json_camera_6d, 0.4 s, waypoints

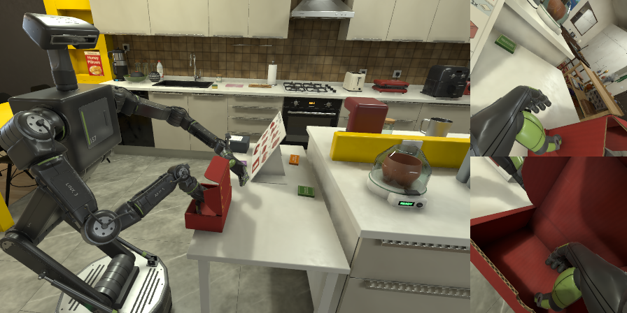R -104 228 1000, -1 90 44, 99 -4 12, 55, tips 15 10 125, 21 80 126, 4 79 125, -12 77 121, -27 80 109. L -4 93 1087, -21 60 -77, -95 -30 2, 57, tips 14 -13 124, 21 -85 125, 4 -85 125, -13 -86 121, -28 -88 109. Base. Camera 1394, 2 -90 -43
{"right": {"position": [-0.104, 0.228, 1.000], "rotation": [-0.122, -0.434, 0.892, 0.992, -0.040, 0.116], "gripper": 0.055, "thumb": [0.015, 0.010, 0.125], "index": [0.021, 0.080, 0.126], "middle": [0.004, 0.079, 0.125], "ring": [-0.012, 0.077, 0.121], "little": [-0.027, 0.080, 0.109]}, "left": {"position": [-0.004, 0.093, 1.087], "rotation": [0.218, -0.742, -0.634, -0.954, -0.299, 0.021], "gripper": 0.057, "thumb": [0.014, -0.013, 0.124], "index": [0.021, -0.085, 0.125], "middle": [0.004, -0.085, 0.125], "ring": [-0.013, -0.086, 0.121], "little": [-0.028, -0.088, 0.109]}, "base": [0.000, 0.000, 0.000]}

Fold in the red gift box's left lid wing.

{"right": {"position": [-0.110, 0.245, 1.003], "rotation": [-0.120, -0.423, 0.898, 0.992, -0.024, 0.121], "gripper": 0.061, "thumb": [0.014, 0.006, 0.125], "index": [0.021, 0.082, 0.126], "middle": [0.004, 0.082, 0.126], "ring": [-0.012, 0.078, 0.121], "little": [-0.027, 0.080, 0.109]}, "left": {"position": [-0.001, 0.087, 1.042], "rotation": [0.218, -0.743, -0.633, -0.953, -0.301, 0.025], "gripper": 0.050, "thumb": [0.015, -0.014, 0.124], "index": [0.021, -0.079, 0.125], "middle": [0.004, -0.079, 0.125], "ring": [-0.013, -0.080, 0.121], "little": [-0.028, -0.084, 0.109]}, "base": [0.000, 0.000, 0.000]}
